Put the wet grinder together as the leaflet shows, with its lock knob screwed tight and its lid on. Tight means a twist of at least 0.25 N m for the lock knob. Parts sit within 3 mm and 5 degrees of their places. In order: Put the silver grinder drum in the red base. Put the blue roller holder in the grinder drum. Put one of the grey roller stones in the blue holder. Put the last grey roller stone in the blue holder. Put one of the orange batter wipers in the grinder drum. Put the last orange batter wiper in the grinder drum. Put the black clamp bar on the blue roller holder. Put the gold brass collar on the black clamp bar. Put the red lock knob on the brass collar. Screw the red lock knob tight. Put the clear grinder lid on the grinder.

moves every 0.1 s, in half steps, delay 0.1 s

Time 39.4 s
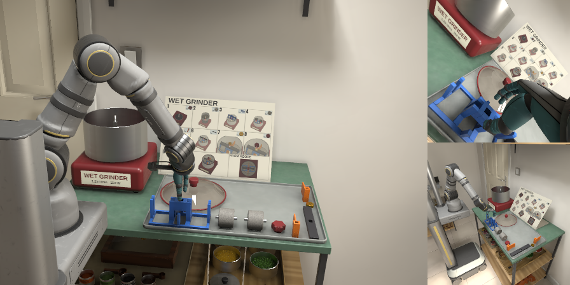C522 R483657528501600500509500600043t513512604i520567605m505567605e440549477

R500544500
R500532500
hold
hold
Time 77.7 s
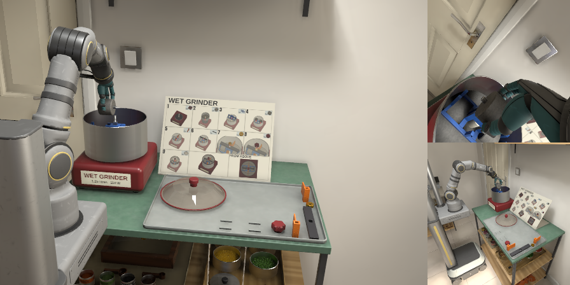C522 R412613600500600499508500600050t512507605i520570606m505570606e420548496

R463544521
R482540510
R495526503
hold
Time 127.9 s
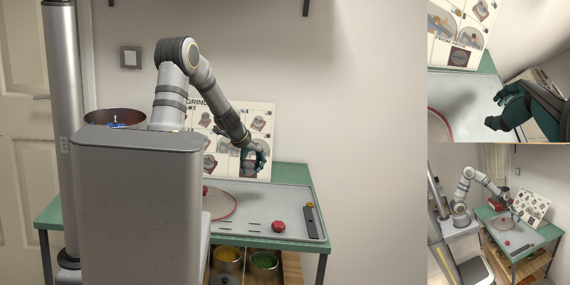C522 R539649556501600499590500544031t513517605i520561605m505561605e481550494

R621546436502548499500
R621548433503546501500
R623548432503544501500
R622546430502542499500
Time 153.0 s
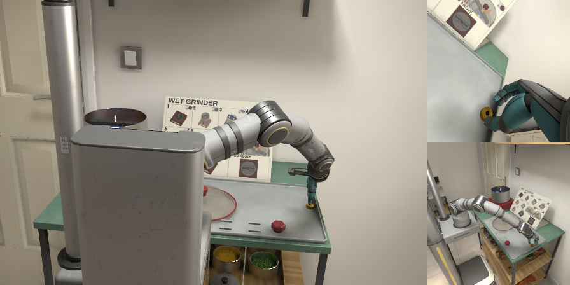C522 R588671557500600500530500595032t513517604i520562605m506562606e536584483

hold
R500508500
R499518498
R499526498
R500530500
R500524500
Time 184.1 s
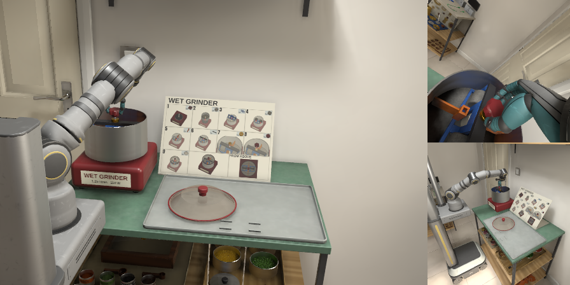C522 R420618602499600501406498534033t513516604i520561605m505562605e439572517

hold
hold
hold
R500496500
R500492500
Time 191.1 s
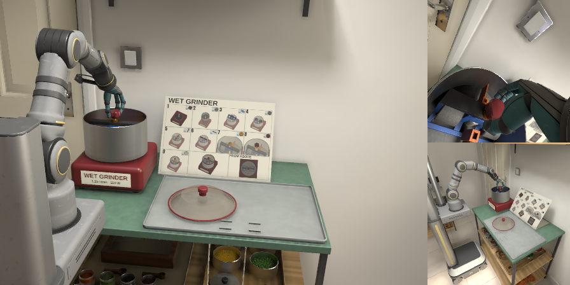C522 R419620602499600497531503595044t513511605i521567606m505567605e411549503

R505494504505364504500
R505492504505360507500
R505492504505358507500
R505492504505356507500
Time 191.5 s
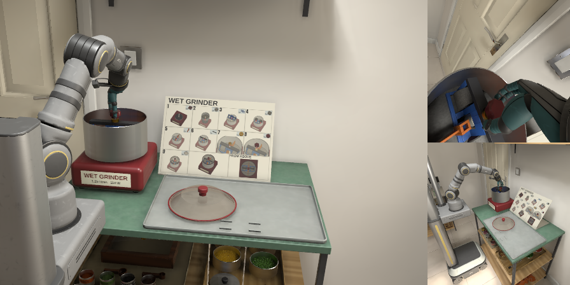C522 R419620602501600497458503591043t513511605i520567606m505567605e426553504

R506494501503364508500
R506496501502372506500
R506502498501392504500
R505504497499428503500
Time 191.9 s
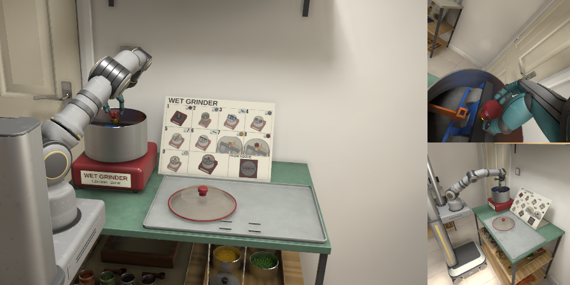C522 R419618603500600500408500539043t513511605i520567606m505567605e437569516

hold
R502502496
hold
hold
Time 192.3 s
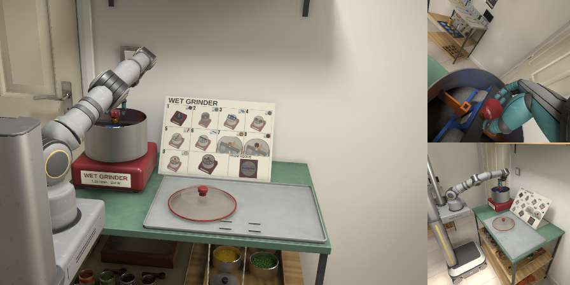C522 R420619602500600500401500517043t513511605i520567606m505567605e434579524

hold
Rt500505500i500495500m500496500
R502500499500504500500m500495500
R502500499500508500500t500505500i500495500m500495500
R500500500500518500500t500500499i500494500m500495500
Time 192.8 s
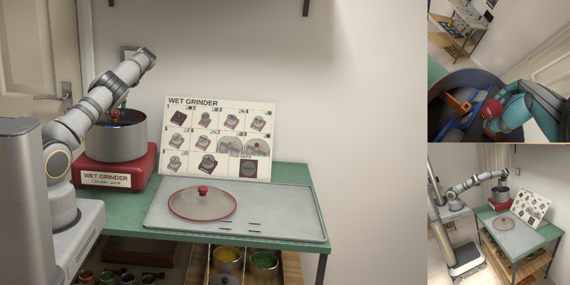C522 R420619602500600499401500517037t513514605i520564606m505564605e434580525

R501498502500550500500t500502499i500498499m500499499
R500498500500586500500t501509499i500496499m500497499
R502498499499616498500t501517497i499494498m500495498
R501500497500632500500t502518496i499492498m500494498
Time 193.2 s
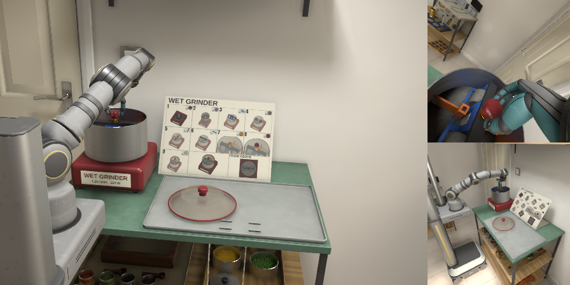C522 R419619603500600499407500538035t512514604i520562605m505562605e437572518

R501500497500638500500t503518496i499491498m500494498
R501502497500640500500t505518497m500494499
R501502497500638500500
R501500497502636499500
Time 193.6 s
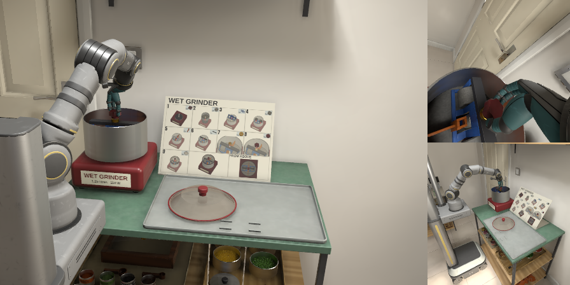C522 R420620603500600498465502594032t510516604i520561605m505561604e425552504

R499500498502636499500
R497498499502638499500
R498498501501640497500t506516496i498489498m500492498e417510528
R498498501502642496500
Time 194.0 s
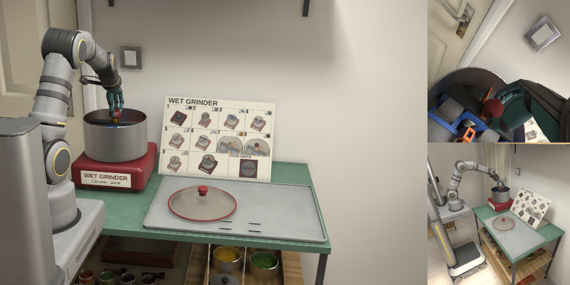C522 R420620602498600497528503596032t511517604i521563605m505561605e412549503

R499498503501642494500
R498498504500642493500
R498498504500642493500
R498498504498640494500i499491498m500495498
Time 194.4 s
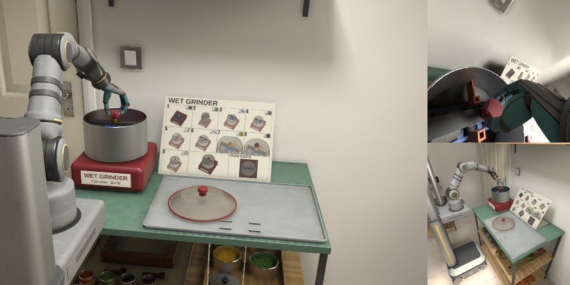C522 R420619602497600499587503550032t513516604i520561605m505560605e403554511

R497498502499606496500
R497498502501564497500
hold
R498498501499510498500t507518496
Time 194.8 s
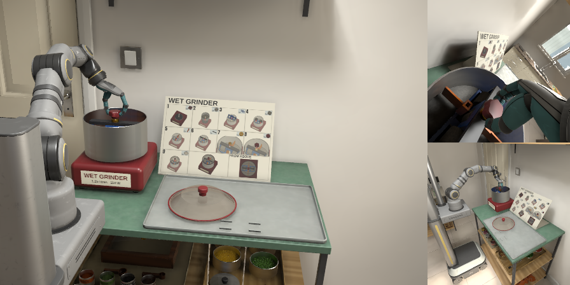C522 R420619602499600499599501489033t511516604i520561605m505561605e398569524

hold
hold
hold
R498498504500498500500t506515497i499492499m500495499
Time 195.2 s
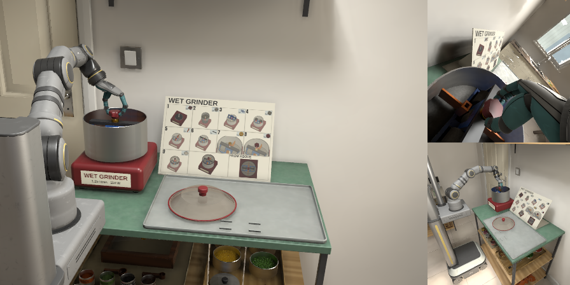C522 R420619602500600499599500485033t512516604i520562605m505561605e398571526

R499498506500490500500t502506499i499497499m500498499
R499498506500454500500t500499500i500501500m500501500
R499498506501414502500m500501500
R499498503501380502500t500498500i500501500m500501500
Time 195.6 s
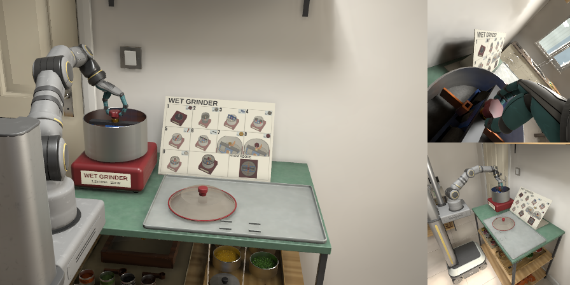C522 R420620602499600499600500491035t511515604i520563605m505562605e398569524

R499498498501364502500t500498500i500503500m500502500
R498498497500358500500t500497500i500504500m500503500
R498498497501358502500i500502500
R498498497501358502500i500501500m500502500
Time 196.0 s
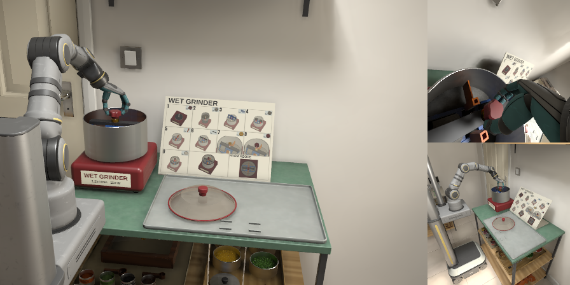C522 R420620603499600499583502555040t512512604i520565605m505564605e402554510

R499498498503360501500i500501500
R503498501503362501500t500501500m500501500
R504496502506364501500e610518494
R505494504504362502500
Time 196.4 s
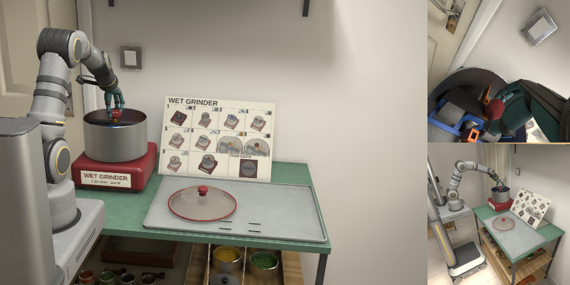C522 R419620602500600497522503598043t512511604i520566605m505566605e413549503

R503492505505360504500
R503490505505358507500
R502490503503356508500t501500500
R504492502503364508500
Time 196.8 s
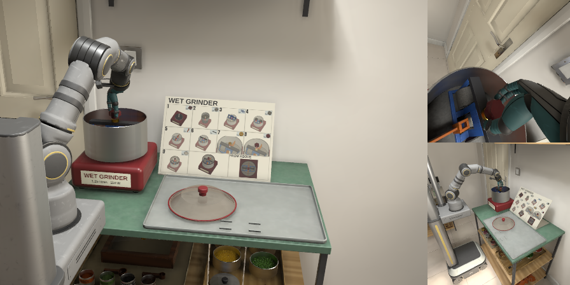C522 R419620603502600497450503586043t512511604i520567605m505567605e431557506

R506496501502374506500
R504500499501392504500
R503504498499426503500
hold
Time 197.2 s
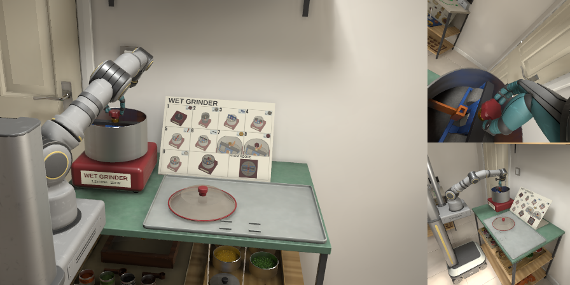C522 R419619603500600500406500533043t513511604i520567605m505567605e436574520

hold
hold
hold
hold
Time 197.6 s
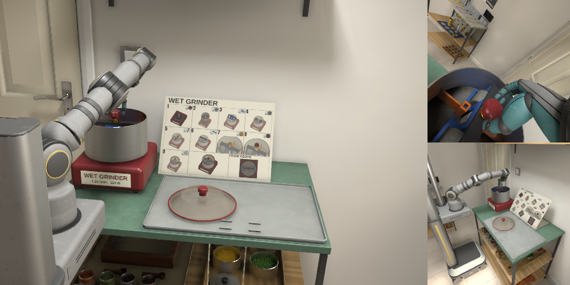C522 R419619603500600499401500517043t513511604i520567605m505567605e434581525

R502500499t499504500i500497500m501497500
R501500497500504500500t499505500i500495500m501496500
R501500497500508500500t500505500m500496500
R501498497500518500500t500505500i500496500m500496500
R502498499500550500500t500499500i500501500m500496500
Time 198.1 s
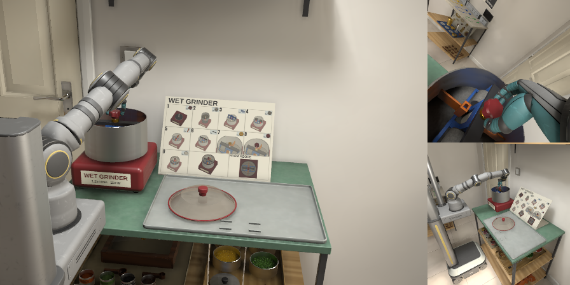C522 R419619603500600499402500518036t512514605i520563605m506563605e434580524

R502498499500586500500i500501500m500498500
R501500497500616500500t502507499i500498500
R502500496500632500500t502515498i500494500m500497499
R502502496500638500500t503520496i499492499m500494498
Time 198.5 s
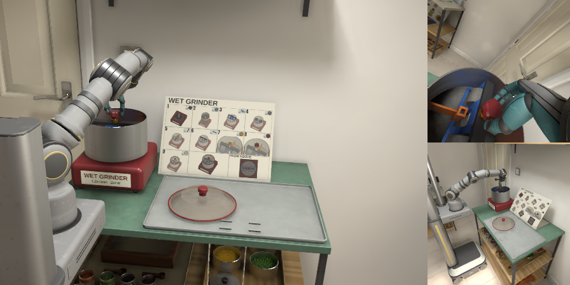C522 R419619603500600499415500552037t512513605i520563605m506561605e437568514

R501502497499640498500
R501502497499640498500t504518496i499491498m499492498
R499500498502638499500
R499500498502638499500t505517497
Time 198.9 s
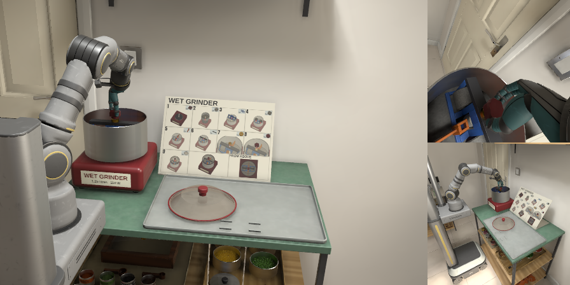C522 R420620602500600497473503596033t510516604i520562605m505561605e425553504

R500498500503638498500m500491498
R500498500503640498500
R498498501502642496500
R499498503501642494500
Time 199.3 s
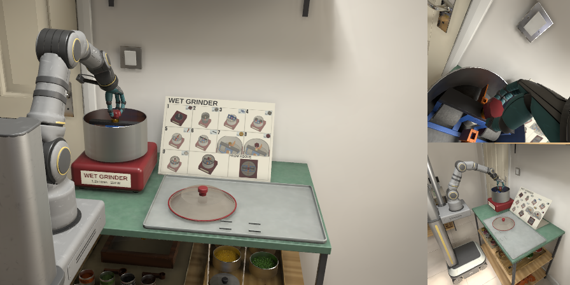C522 R420620602498600497546503589032t511517604i520562605m505562605e409550504

R499498503501642494500
R499498503500642493500
R498498501501640494500
R498500501499606496500t505518496m500493498
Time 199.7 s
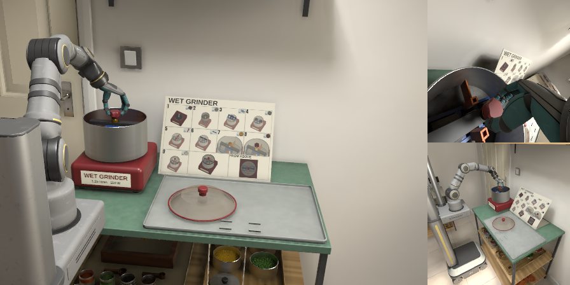C522 R420620602498600499595502532033t511516605i520561605m505560605e400558515

R497500499501564497500
R497500499499528498500
hold
hold
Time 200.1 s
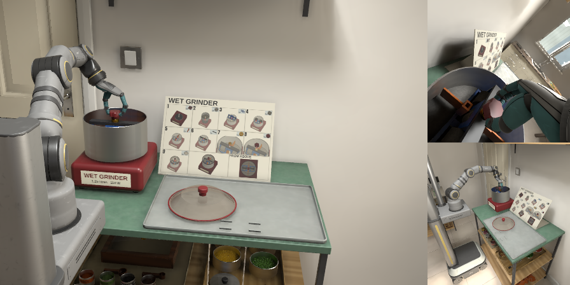C522 R420620602499600500599501487032t511516605i520561605m505561605e397570525

hold
R499498503t505515497i499492499
R499498503500492500500t502506499i499497499m500497499
R501498504500456500500t500499500i500501500m500501500e508450465
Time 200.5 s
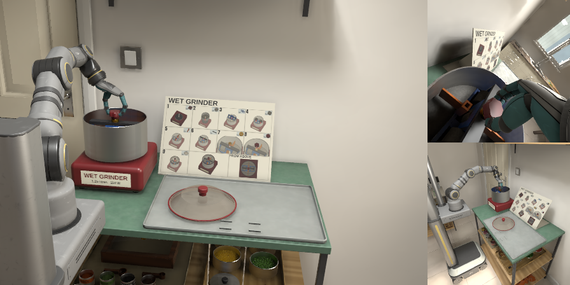C522 R420620602499600499599500485033t511516605i520562605m505561605e397571525

R501500504501414502500t500499500m500501500
R499498503501380502500t500498500i500501500m500502500
R497500499501364502500t500499500i500502500m500502500
R498498497501358502500t499497500i500505500m500505500
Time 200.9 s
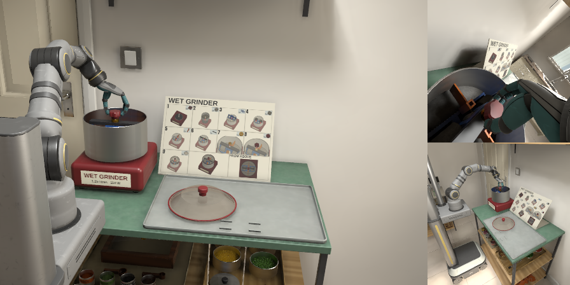C522 R420620603499600499598501520037t512513605i520563605m505563606e399561518

R498498497503356501500t500497500i500503500m500504500
R499498498503358501500t501498500i500502500m500502500
R502498499503360501500t501500500
R503498501503364501500
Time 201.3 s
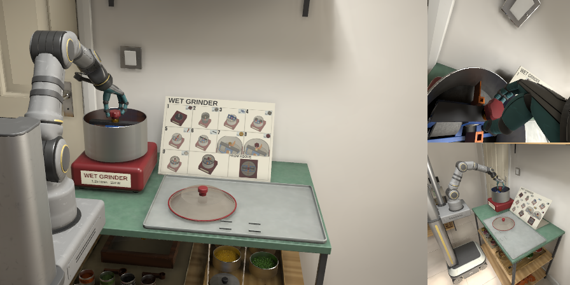C522 R419620603499600498556503583044t512511605i520567605m505567606e407550505

R504496502504364502500
R504494502504362502500
R503492505505360504500
R503490505505356507500
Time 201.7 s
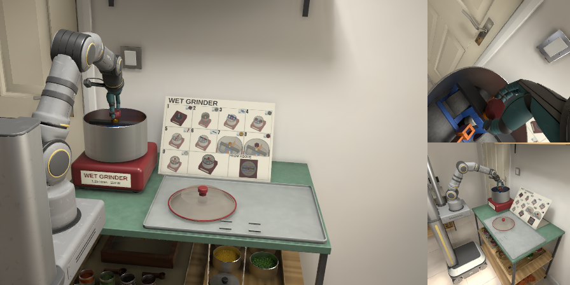C522 R419621602501600496486504599043t512511605i520567605m505567606e422551503

R502490503505356507500
R506494501503362508500
R506496501502372506500
R504500499501392504500t500501500
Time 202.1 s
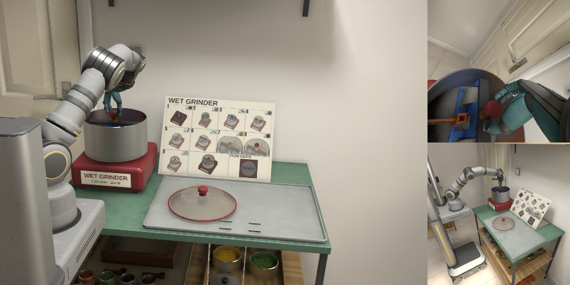C522 R419619603501600499421502561044t512511605i520567605m505567606e436564512

R503504498499428503500
hold
hold
hold
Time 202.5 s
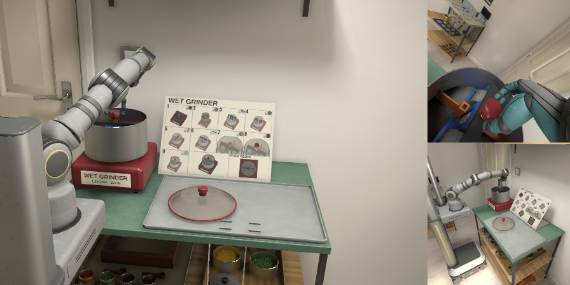C522 R419619603500600500402500519043t512511605i520567605m505567606e434579524

R502500499
hold
hold
Rt500505500i500496500m500495500
R501500497500502500500i500495500
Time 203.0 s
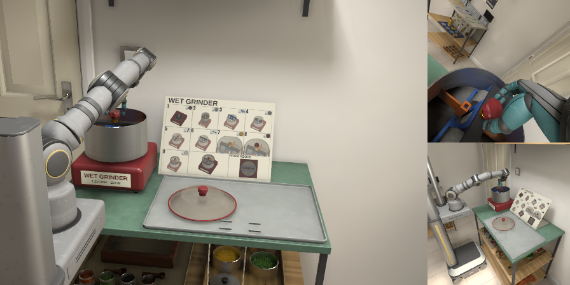C522 R420620603500600499401500517043t512511605i520567605m505567606e433580525

R501500497500508500500t500505500i500495500m500494500
R501500497500518500500t500500499i500495500m500494500
R500498500500552500500t501499500i500499500m500497500
R502498499500586500500t501507499i500498500m500498499
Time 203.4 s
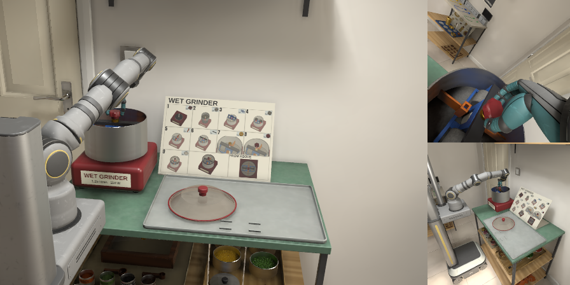C522 R419620603500600499402500520035t512514605i520562605m505561606e434578524

R503498498500616500500t502515498i499496499m500496498
R502500496500632500500t503520496i499493498m500494497
R501500497500640500500
R501502497499642498500i499492499m500492498
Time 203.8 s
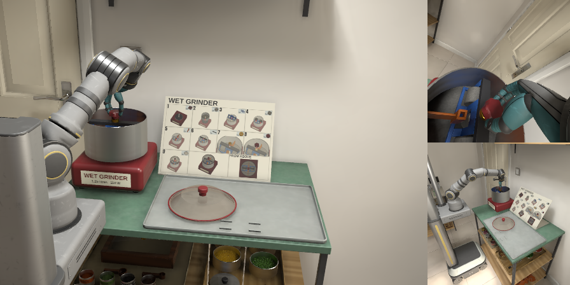C522 R420620603500600499425501567033t511515604i520561605m505561605e436563511

R499500498500640500500i499492499
R499500498502636499500t505518497
R499498498502634499500
R497498499503634498500
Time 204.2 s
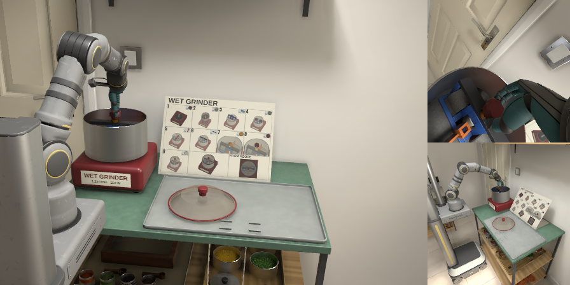C522 R420620602500600497492503600032t510516604i520561605m505561605e420551503

R497498499503636498500e418510523
R498498501502640496500
R498498501501642494500t505516496i499490498m500490497
R498498504501642494500
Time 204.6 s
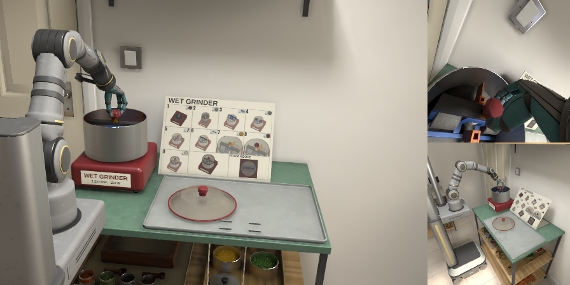C522 R420620602498600498560503580032t511517605i520562605m505561605e407551505

R498498504501642494500
R498498504501640494500
R497498502499610496500t505518496i499493498m499493498
R497498502501568497500
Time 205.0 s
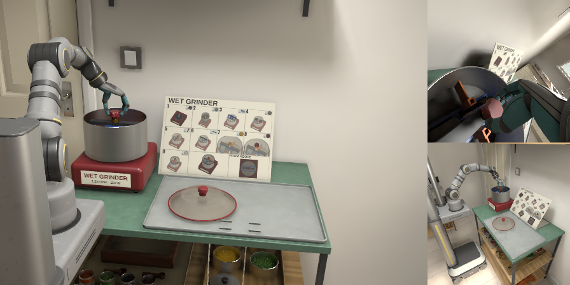C522 R420620602498600499599502515033t511515604i520560605m505560605e399562518

R497498502499532498500
R498498501
hold
hold
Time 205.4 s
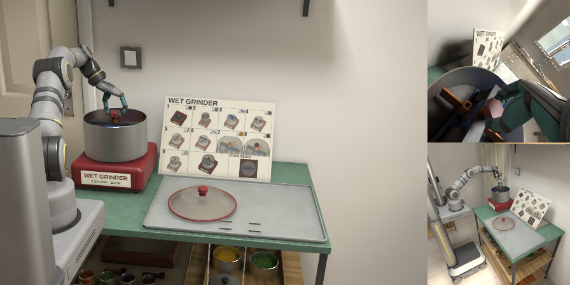C522 R420620602499600499599501486033t511516604i520562605m504561605e398571526

Rt505515497
R501498504502492499500t502507499i499496499m500496499
R501498504503454501500t499500500i500501500m500501500
R501498504501412502500t500499500
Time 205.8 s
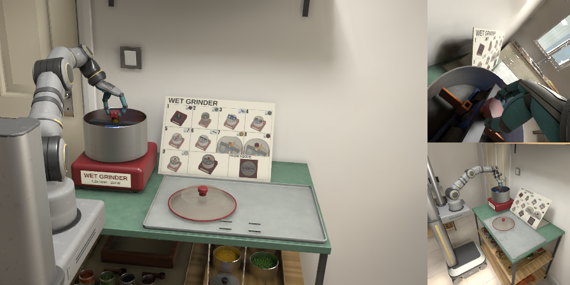C522 R420620602499600499599500486033t512516604i520562605m504561605e398571526

R499498503501380502500t500499500i500502500m500502500
R500498500501364502500t500498500i500502500m500502500
R499498498501360502500t500497500i500504500m500503500
R499498496501358502500t500497500i500502500
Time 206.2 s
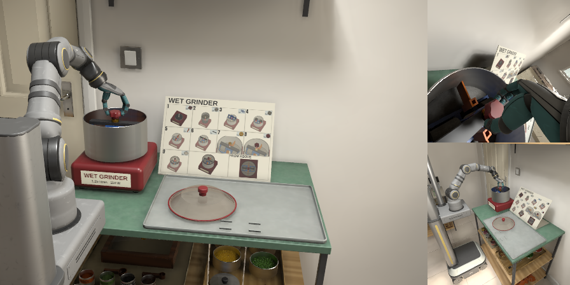C522 R420620603499600499592501538038t512513604i520564605m504564606e400557514

R501498497501360502500m500503500
R502498499503362501500t500499500i500501500m501502500
R503498501504364502500t501500500
R504496502504364502500t501501500
